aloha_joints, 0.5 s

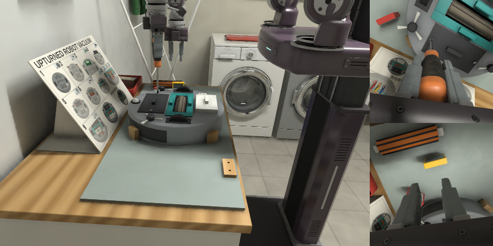R joints 4 25 38 84 0 33 -93, 460 -214 170, 0 0 -100, -100 1 0, 32. L joints -22 37 21 69 0 52 39, 511 4 236, 0 0 -100, -29 96 0, 30. Torso joints 797. Base. Camera 386 914 436, 2 -89 -46, -100 -4 3
[-0.389, 0.649, 0.373, 1.212, -0.001, 0.903, 0.679, 0.32, 0.063, 0.440, 0.666, 1.469, 0.007, 0.569, -1.630, 0.34, 0.797, 0.000, 0.000, 0.000]

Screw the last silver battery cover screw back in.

[-0.388, 0.656, 0.372, 1.207, -0.002, 0.909, -0.304, 0.22, 0.064, 0.440, 0.666, 1.469, 0.007, 0.570, -1.630, 0.34, 0.797, 0.000, 0.000, 0.000]
